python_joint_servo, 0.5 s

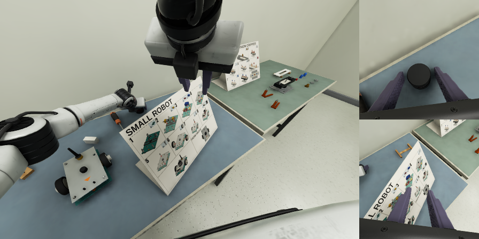R joints 139 22 -101 114 -76 96 115, 417 -116 1202, 50 -28 -82, -50 -87 0, 38. L joints 79 9 -102 41 -116 40 46, 772 119 876, 64 -5 -76, -7 -100 0, 72. Torso joints 399. Base. Camera 149 -16 1370, 68 -14 -72, -20 -98 0
right.servo_j([2.425, 0.385, -1.755, 1.996, -1.335, 1.683, 2.004])
right.gripper.move(0.038)
left.servo_j([1.380, 0.153, -1.782, 0.713, -2.018, 0.697, 0.795])
left.gripper.move(0.072)
torso.move(0.399)
base.move(0.000, 0.000, 0.000)

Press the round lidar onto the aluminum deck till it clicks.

left.servo_j([1.382, 0.152, -1.779, 0.709, -2.010, 0.703, 0.783])
left.gripper.move(0.041)
